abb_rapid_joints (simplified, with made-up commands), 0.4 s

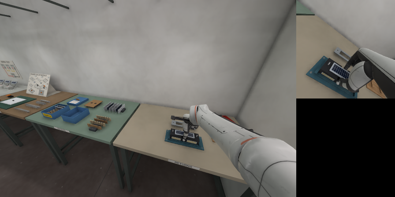R joints 0 -13 123 -19 37 5, 562 -1 64, 3 -1 -100, 99 -14 3, 21, tips 21 37 176, 22 95 178, 9 64 89, -14 60 80, -31 60 73. Torso joints 279. Base. Camera 31 171 576, 88 14 -45, 15 -99 0
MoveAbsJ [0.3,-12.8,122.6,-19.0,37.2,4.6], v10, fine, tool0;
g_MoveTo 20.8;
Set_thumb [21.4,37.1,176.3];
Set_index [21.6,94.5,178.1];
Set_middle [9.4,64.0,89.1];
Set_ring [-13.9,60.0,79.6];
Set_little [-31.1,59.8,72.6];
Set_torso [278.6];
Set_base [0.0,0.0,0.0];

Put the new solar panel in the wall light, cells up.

MoveAbsJ [0.3,-12.6,122.8,-18.9,36.6,5.0], v10, fine, tool0;
g_MoveTo 5.8;
Set_thumb [22.3,46.9,174.4];
Set_index [22.8,85.0,176.1];
Set_middle [9.4,64.0,89.0];
Set_ring [-14.1,60.3,79.2];
Set_little [-30.6,59.8,72.6];
